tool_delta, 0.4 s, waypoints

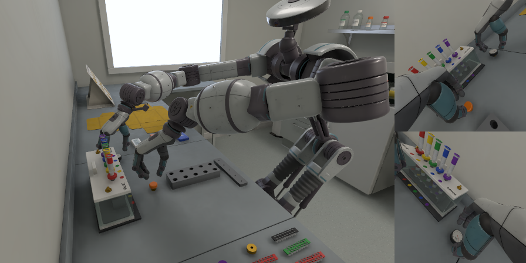R -346 486 904, 0 100 0, -71 0 -70, 52, tips 21 22 153, 33 94 154, 9 95 154. L -155 468 709, 0 100 -1, 99 0 16, 24, tips 21 -36 153, 33 -80 154, 9 -81 155. Base. Camera 544, 0 40 92, 100 -1 0

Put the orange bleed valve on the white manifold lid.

R500500499500500500499t500500500i500500500m500499500 L500500520500500500501t500500500m500500500 B500500500
